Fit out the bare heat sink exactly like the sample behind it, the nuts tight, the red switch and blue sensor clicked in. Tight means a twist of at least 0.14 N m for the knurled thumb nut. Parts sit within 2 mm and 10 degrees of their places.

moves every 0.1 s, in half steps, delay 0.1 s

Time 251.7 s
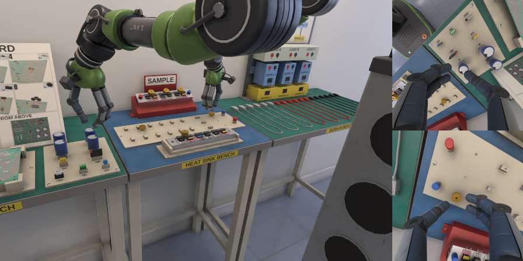C526 R526590488500600499447500415030t500476646i512523646m488523646e574491425 L441573402500600500404500528024t500521646i512480647m488480646e520504337

R502510498
hold
hold
R502500500
hold
hold
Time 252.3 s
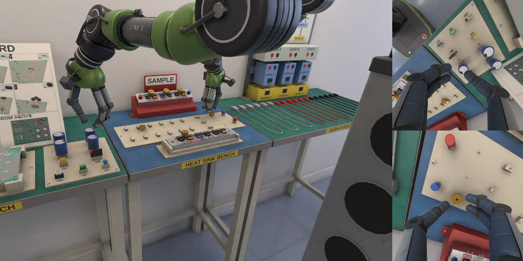C526 R526592488500600500447500415030t500476646i512523646m488523646e573490426 L441574402500600500404500528024t500521646i512480647m488480646e520504337

hold
R506498499
R508498499
R508504499
R506512499
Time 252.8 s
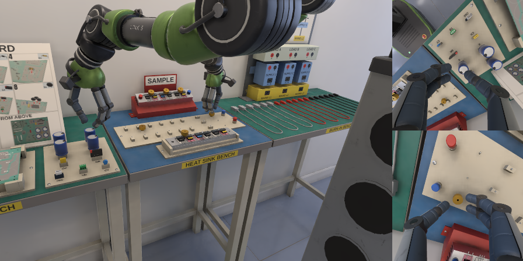C526 R527592488500600500447500415030t500476646i512523646m488523646e574490426 L441574402500600500404500528024t500521646i512480647m488480646e520504337

R504518500500498500500
R502522500
R504518498
R502512498
R504506498
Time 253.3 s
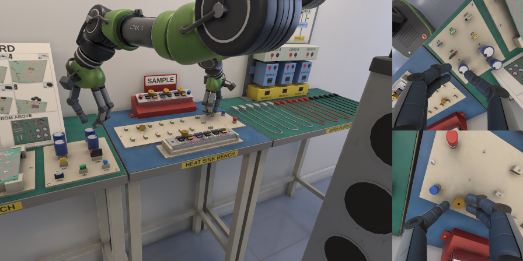C526 R527596488501600499448500415030t500476646i512523646m488523646e570487429 L441574402500600500404500528024t500521646i512480647m488480646e520504337

hold
hold
hold
Rt500504500i500496500m500497500
Rt500505500i500495500m500496500
Rt500505500m500496500
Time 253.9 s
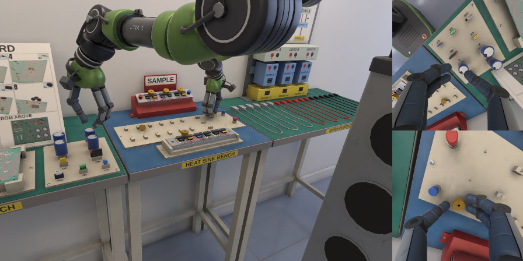C526 R527597488500600500448500415025t500479646i512521646m488521646e570486430 L441574402500600500404500528024t500521646i512480647m488480646e520504337

Rt500505500i500495500m500496500
Rt500505500i500495500m500496500
Rt500505500i500495500m500496500
Rt500505500i500495500m500496500
Rt500500499i500495500m500501500
